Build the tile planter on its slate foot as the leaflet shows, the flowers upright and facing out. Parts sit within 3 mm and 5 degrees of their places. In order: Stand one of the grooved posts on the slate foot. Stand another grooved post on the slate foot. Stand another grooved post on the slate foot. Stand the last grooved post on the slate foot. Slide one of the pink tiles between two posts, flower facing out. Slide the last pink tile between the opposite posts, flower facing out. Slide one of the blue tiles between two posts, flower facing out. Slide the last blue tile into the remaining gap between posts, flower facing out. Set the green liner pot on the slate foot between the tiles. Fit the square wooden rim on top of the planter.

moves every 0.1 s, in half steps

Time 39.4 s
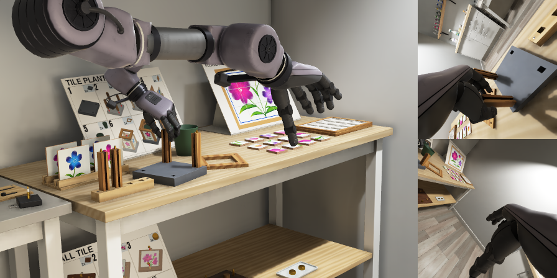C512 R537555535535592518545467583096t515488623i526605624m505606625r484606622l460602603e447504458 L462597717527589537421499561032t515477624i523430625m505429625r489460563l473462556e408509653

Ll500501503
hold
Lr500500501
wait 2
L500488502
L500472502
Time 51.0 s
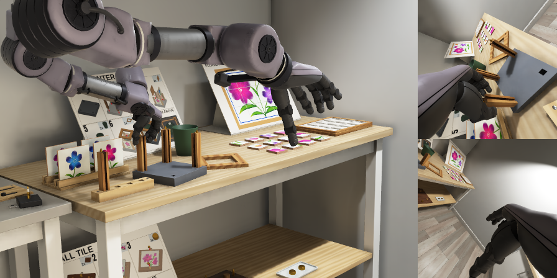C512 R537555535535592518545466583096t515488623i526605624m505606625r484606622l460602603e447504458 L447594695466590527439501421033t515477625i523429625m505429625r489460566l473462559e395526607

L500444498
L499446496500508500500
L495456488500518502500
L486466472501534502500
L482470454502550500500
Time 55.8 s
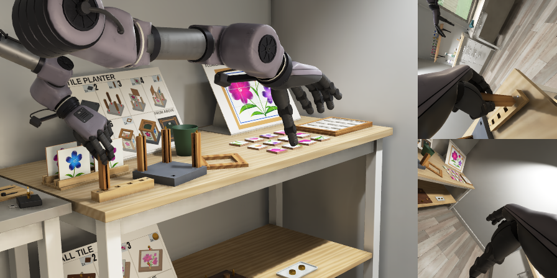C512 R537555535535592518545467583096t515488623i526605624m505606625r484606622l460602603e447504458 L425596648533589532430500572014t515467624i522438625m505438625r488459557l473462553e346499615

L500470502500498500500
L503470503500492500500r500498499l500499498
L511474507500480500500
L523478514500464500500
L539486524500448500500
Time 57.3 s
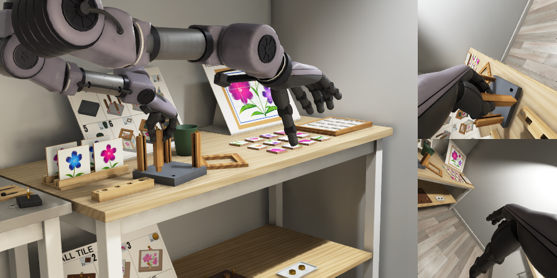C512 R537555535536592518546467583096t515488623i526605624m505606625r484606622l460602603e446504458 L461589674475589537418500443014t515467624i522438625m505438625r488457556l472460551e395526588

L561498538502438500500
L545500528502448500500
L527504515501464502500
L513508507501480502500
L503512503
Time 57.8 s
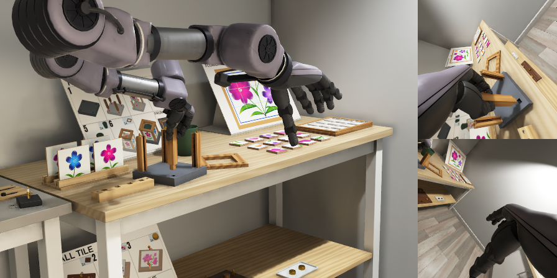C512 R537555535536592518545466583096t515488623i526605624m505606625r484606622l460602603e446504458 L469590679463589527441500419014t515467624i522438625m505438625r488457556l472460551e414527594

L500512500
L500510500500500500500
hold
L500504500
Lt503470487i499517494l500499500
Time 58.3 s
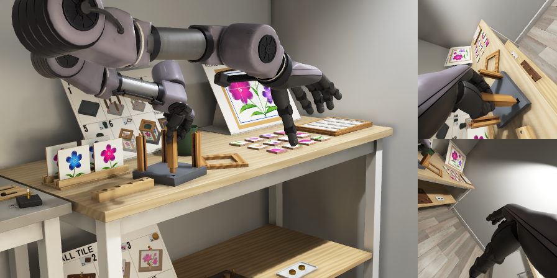C512 R537555535535592518545467583096t515488623i526605624m505606625r484606622l460602603e447504458 L469592679463589527442500419014t515467624i522438625m505438625r488457556l472460551e414527595

hold
hold
L498498500498504500500
L497498497497510497500
L497500497499510498500
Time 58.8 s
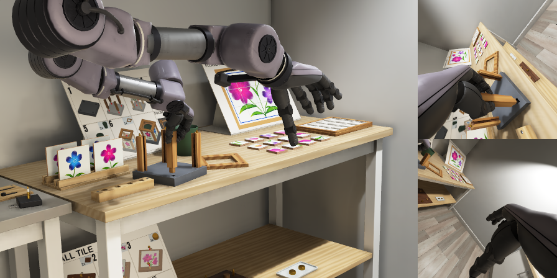C512 R537555535535592518545467583096t515488623i526605624m505606625r484606622l460602603e447504458 L469591679465589528438500421014t514467624i522438625m505438625r488457556l472460551e413527594

L498506500
L500510500500502498500
L500512500
L500512500
L502512500
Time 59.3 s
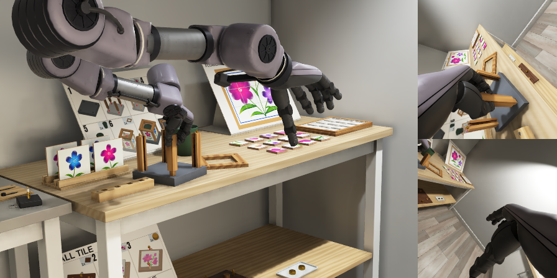C512 R537555535535592518545467583096t515488623i526605624m505606625r484606622l460602603e447504458 L469594679466590529437501422014t514467624i522438625m505438625r488457556l472460551e412527595

L500512500
L497516497
L497500497
hold
hold
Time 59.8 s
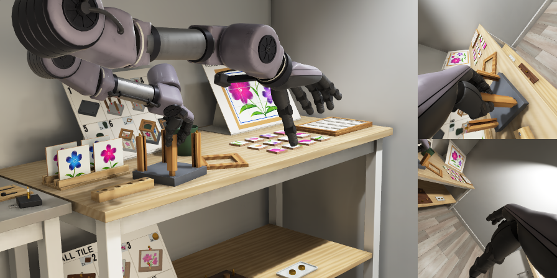C512 R537555535535592518546467583096t515488623i526605624m505606625r484606622l460602603e447504458 L469594679466590528437501422014t513467624i522438625m505437625r488457556l472460551e412527595

hold
Lt506470487m500517492
hold
L498500500
L498496500
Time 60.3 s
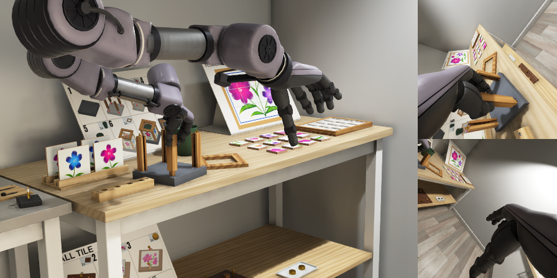C512 R537555535535592518545466583096t515488623i526605624m505606625r484606622l460602603e447504458 L469594679466590528437501422014t514467624i522438625m505438625r488457556l472460551e412527595

L498494500500496500500
L498494500503490497500
L500498498505490495500
L499504498505494497500
L500508500
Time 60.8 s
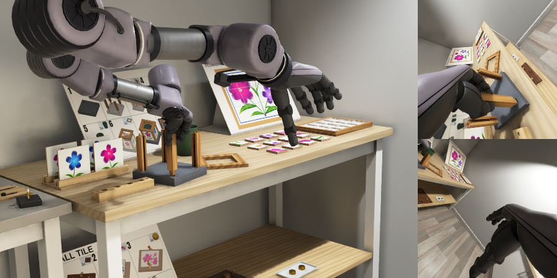C512 R537555535535592518545467583096t515488623i526605624m505606625r484606622l460602603e447504458 L468593678466590529442504419014t514467624i522438625m505438625r488457556l472460551e412527594

L500510500
L500512500
L500512500
L500510500
L500510500t506470487
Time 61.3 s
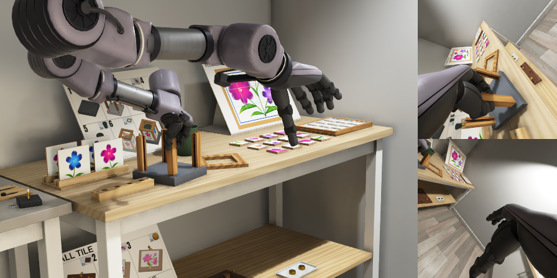C512 R537555535535592518545467583096t515488623i526605624m505606625r484606622l460602603e447504458 L468596678466590529442504419014t514467624i522438625m505438625r488457556l472460551e413527595

L500510500
L500510500
L500510500
hold
L498500500
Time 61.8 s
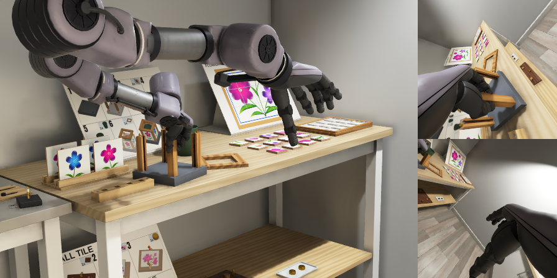C512 R537555535535592518545467583096t515488623i526605624m505606625r484606622l460602603e447504458 L469598679466590529441504419014t515467624i522438625m505438625r488457556l472460551e413527596

hold
hold
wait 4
L500502500500504500500
L502502499498508501500
hold
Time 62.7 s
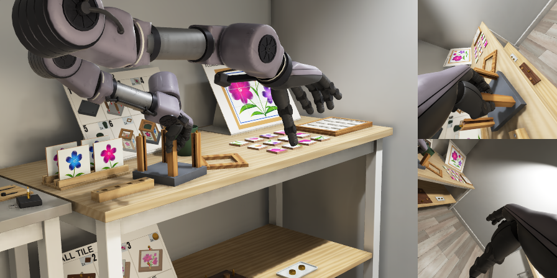C512 R537555535535592518545467583096t515488623i526605624m505606625r484606622l460602603e447504458 L469598679467590529439503421014t515467624i522438625m505438625r488457556l472460551e413527596

hold
L500502500
hold
Lt503477491i499513495m500512495
Lt501492498i500505499m500504499
Lt500501500i500499500m500499500
hold
Li500499500
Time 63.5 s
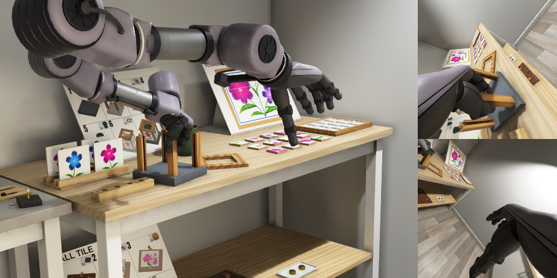C512 R537555535535592518545467583096t515488623i526605624m505606625r484606622l460602603e447504458 L469598679467590529439503421018t515469624i522436626m505437625r488457556l472460551e413527596

Lt501500500i500499500m500499500
Lt500502500i500497500m500497500
Lt500507500i501493500m500493500r500501503l500501502
Lt500508500m500493500r500501505l501502505
L500500500t500505500i500497500m500496500r500501505l501503506
Lr500501505l500501505
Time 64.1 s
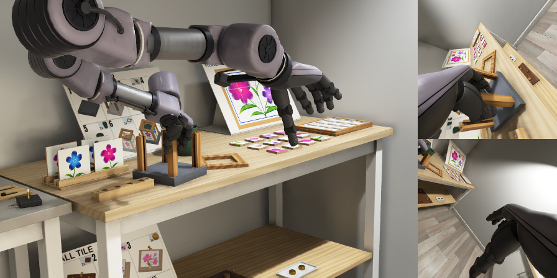C512 R537555535535592518545467583096t515488623i526605624m505606625r484606622l460602603e447504458 L469598679467590529439503421032t515476624i523429626m505429625r488458560l473461554e413527596

Lr500501505l500500504
Lr500501504
hold
hold
L500488500
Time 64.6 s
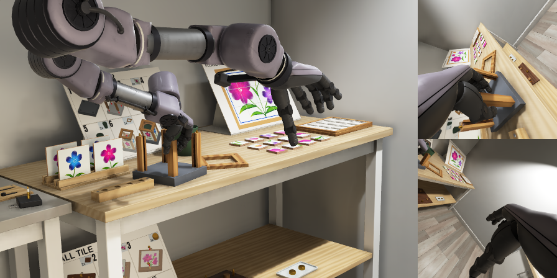C512 R537555535535592518545467583096t515488623i526605624m505606625r484606622l460602603e447504458 L469598679467590529439503421032t515477624i523429626m505429625r489460566l473462559e413527596

L500472500
L500454500
L498444500t500498500i500503500m500502500
L493450502500496500500t500497500i500502500
L484458504500488500500t501490498i500506499m500505499r500500499l500500499
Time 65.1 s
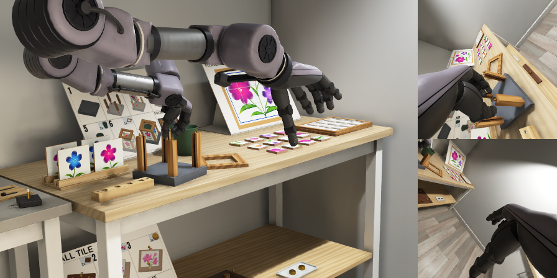C512 R537555535535592518545467583096t515488623i526605624m505606625r484606622l460602603e447504458 L468587679467590529439503421029t515475624i522431626m505430625r489460566l473462559e411527592

L463466509502472500500t500498500i500501500m500502500r500500501l500501500
L438472516502458500500t500495499i500504499m500503499r500500499
L412482521502446500500t499504501i500499500m500499500r500500501l500500501
L392488529502436500500
L379496530502432500500m500499501
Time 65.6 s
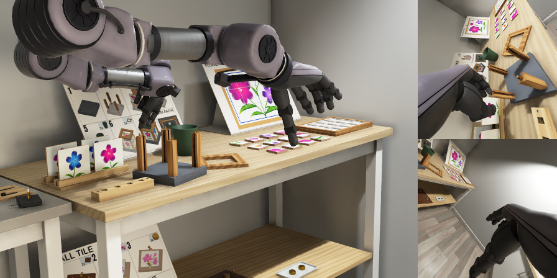C512 R537555535535592518545466583096t515488623i526605624m505606625r484606622l460602603e447504458 L447580683458590513481505402025t515473624i522434625m505432625r489460566l473462560e405527596

L377502531502432500500t500501500
L375508531502434500500
L372510532502436500500
L371514532501438502500
L375516529501442502500
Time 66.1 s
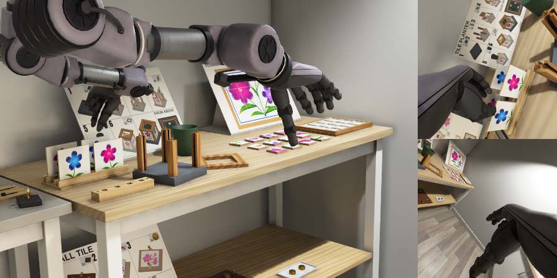C512 R537555535535592518545466583096t515488623i526605624m505606625r484606622l460602603e447504458 L414583689458590489536506407025t515474624i522433625m505432626r489460566l473462560e391525611

L380520528501448502500
L393522525501456502500
L419524519500468502500
L445524513500480502500
L463528507
